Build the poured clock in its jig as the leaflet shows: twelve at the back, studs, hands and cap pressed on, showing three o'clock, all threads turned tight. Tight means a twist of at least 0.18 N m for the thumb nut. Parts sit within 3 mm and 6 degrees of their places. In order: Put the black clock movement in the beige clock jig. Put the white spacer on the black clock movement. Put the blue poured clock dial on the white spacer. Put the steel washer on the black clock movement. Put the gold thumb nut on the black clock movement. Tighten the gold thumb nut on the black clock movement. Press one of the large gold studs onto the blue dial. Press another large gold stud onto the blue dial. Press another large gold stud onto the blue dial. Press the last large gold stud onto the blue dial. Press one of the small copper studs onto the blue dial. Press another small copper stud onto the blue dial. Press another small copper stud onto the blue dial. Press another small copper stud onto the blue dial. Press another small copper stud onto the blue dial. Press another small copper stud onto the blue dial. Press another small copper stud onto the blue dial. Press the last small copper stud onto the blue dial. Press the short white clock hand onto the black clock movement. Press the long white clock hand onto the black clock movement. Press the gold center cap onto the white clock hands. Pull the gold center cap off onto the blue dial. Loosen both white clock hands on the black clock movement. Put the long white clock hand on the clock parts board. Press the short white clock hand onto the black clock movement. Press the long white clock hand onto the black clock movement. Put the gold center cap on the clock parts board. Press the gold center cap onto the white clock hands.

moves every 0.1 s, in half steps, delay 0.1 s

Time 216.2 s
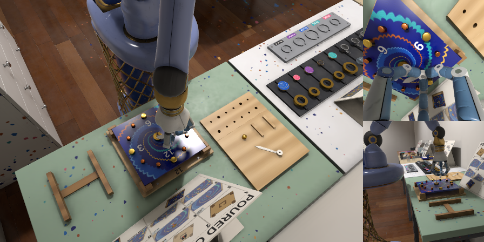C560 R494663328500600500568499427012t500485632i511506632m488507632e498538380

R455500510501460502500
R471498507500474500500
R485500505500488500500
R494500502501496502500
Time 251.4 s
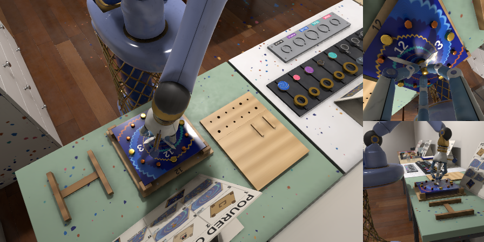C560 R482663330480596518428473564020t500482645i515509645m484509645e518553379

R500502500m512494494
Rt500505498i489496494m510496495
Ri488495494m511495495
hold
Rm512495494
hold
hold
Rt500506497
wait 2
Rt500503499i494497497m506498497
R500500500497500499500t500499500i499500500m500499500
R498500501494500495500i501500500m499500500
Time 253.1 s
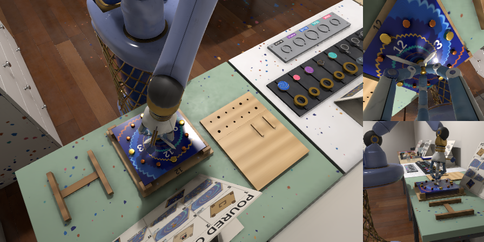C560 R481663331484598514427478565013t500486644i513506644m486507644e516550380

Rt500494503i503503503m498503503
R500500500t500497502i500501501m499501501
Rt500503499i492497497m506497497
Rt500512495i484492491m514492492
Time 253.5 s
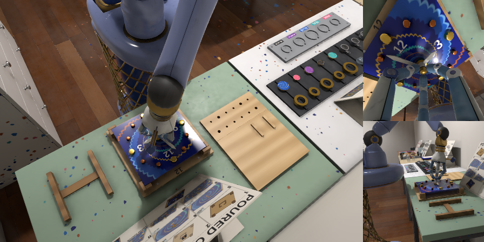C560 R481663331484598514427478565018t500482646i514508646m485508645e516550380

R500500500t500499501i503502501m498501502
R500502500t500498501i499500500m500501501
Rt500502499i495497497m505498498
R500502500i493497497m505497497
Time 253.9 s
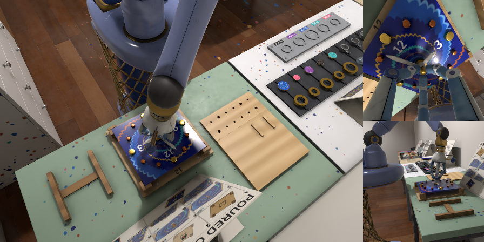C560 R481663331484598514427478565014t500484645i512507645m487508645e516550380

R500502500t500497502i505503502m496502502
Rt500495503i506504503m495503503
Rt500495503i507504503m495503503
Ri503502501m498501501
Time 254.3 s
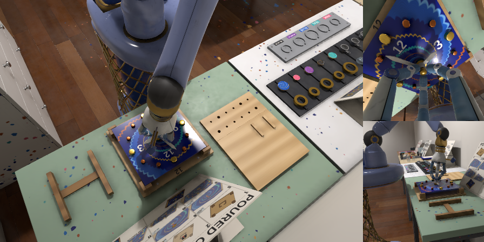C560 R481663331484598514427478565019t500483646i515509646m484509646e516550380

R500500500t500497501i499500500m501500500
R502500499i499499500
R502498499t500497501i499499500
R502498499
hold
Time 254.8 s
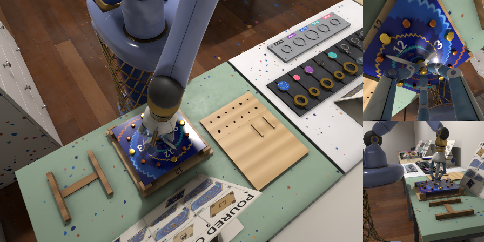C560 R482663331484598514427478565021t500482647i516509647m484509647e516550380

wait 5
Rt500500499
Rt500503500i497498500m503498500
Rt500506500i495497500m505497500
Rt500505500i495497500
Rt500506500i495497500m505497500
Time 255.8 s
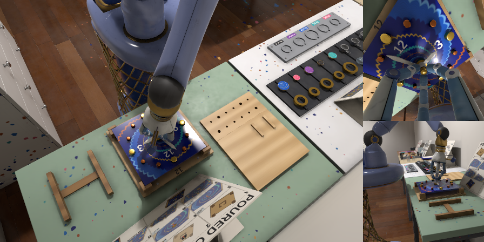C560 R482663331484598514427478565015t500485647i513507647m487508647e516550380

Ri499500499m501499499
Rt500505498i493497496m507496496
Rt500509495i486493492m513492492
Rt500514492i481489488m519489488
Rm519489488
Rt500512493
Rm519490488
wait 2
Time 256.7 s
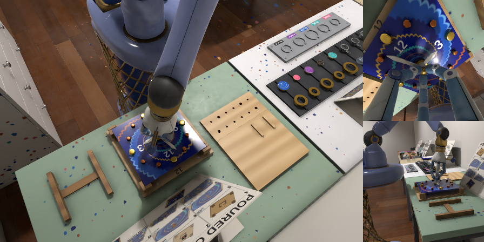C560 R482663331484598514427478565009t500488646i512506647m489506647e516550380

hold
R500498500503500503500
R500498500506500506500
R502500499507500508500i481491488m519491488
R501500497507500508500
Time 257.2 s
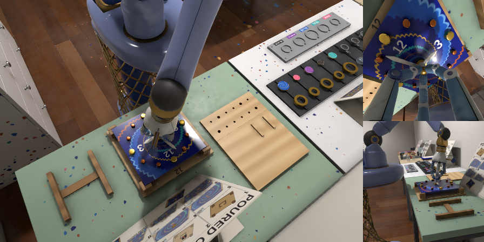C560 R482663331481597517428474564009t500488646i512506647m489506647e517551380

R499500498507500508500
R500500500507500508500
hold
hold
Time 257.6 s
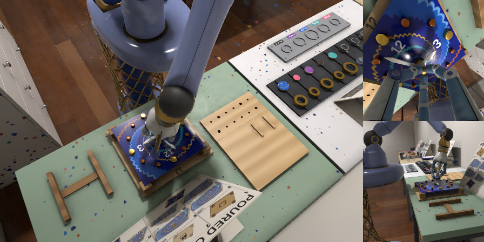C560 R482663330475595521430467563009t500489645i512506647m489507647e520555379

R500500500501500502500
hold
hold
Rt500510495i481492488m519491488
Rt500510495i482490489m518489489
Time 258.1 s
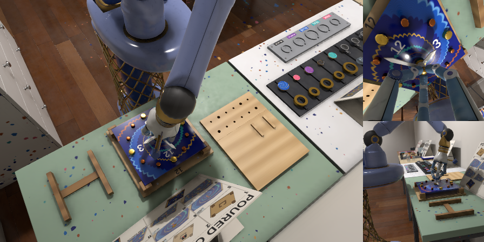C560 R482663330475594522430467563008t500490645i512506647m489507647e520556379

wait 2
R500502500503500503500
R502502499506500506500
R502504499509500510500
R500504500509500510500
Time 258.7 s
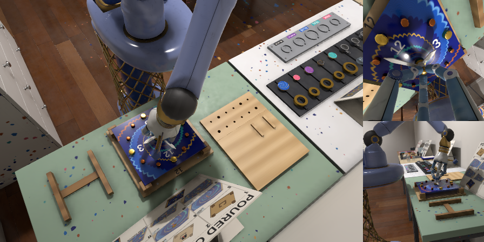C560 R482663330473593523430464562008t500490645i512506647m488506647e521557378

R500504500507500508500
R500504500507500508500
R499504503506500506500i481489488m519489487
R499504503
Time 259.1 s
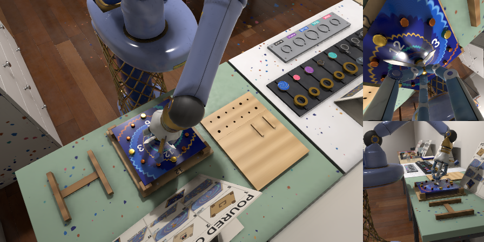C560 R482663330468590528433457560008t500491644i512507647m488507647e523561377

hold
hold
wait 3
R500500500500500500500
hold
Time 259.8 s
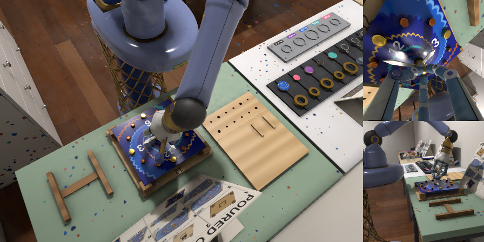C560 R482663330467590529433456560008t500491644i512507647m488507647e524562377

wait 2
Rt500506497i488494493m512494493
R499502503t500501500i498499499m502499499
R499502503503500501500t500499500i501500500m499500500
Rt500498500i501500500m499500500
Rt500497500i501501499m499501499
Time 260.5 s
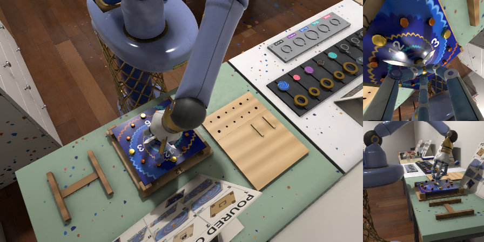C560 R482663330467590529433456560011t500490644i514507648m487508648e524561377

Rt500496500i502501499m498501499
R498502501t500491501i505503499m495503499
Rt500489503i504503500
Rt500488503m497502500
Rt500489503
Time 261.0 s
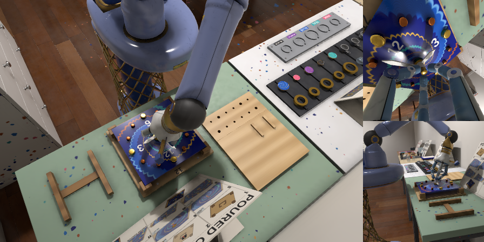C560 R482663330467590529433456560020t500484644i517509646m483510646e524562377

Rt500489504
Rt500489504
Rt500488505
R502502499t500487505
R502496499
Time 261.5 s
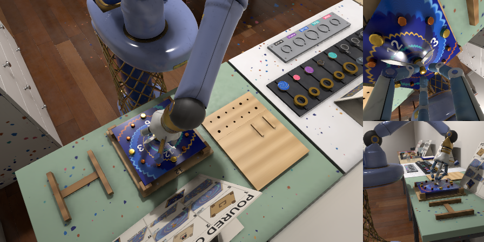C560 R482663331467590529433455560024t500482644i518510647m482511647e523562377

R502480499t500487505
R502470499500492500500t500488504
R500478500500470500500t500497501
R501490502500450500500t500508498
